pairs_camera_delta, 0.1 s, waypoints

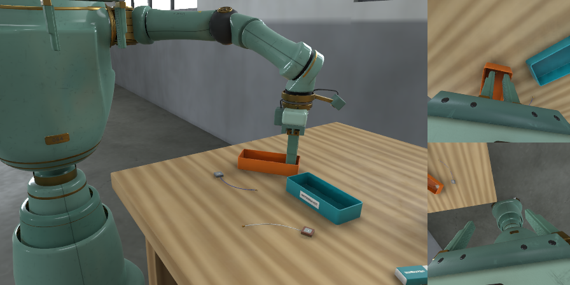R -232 -187 597, -1 94 35, -81 20 -55, 110. L 179 34 733, -1 94 35, -32 33 -89, 18. Camera 323, 1 -94 -35

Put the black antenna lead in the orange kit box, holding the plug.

R: position x=+0 y=-1 z=+0 rotation rx=+0.0 ry=+0.0 rz=+0.0 | L: position x=-14 y=-60 z=-17 rotation rx=-0.2 ry=+0.1 rz=-0.2
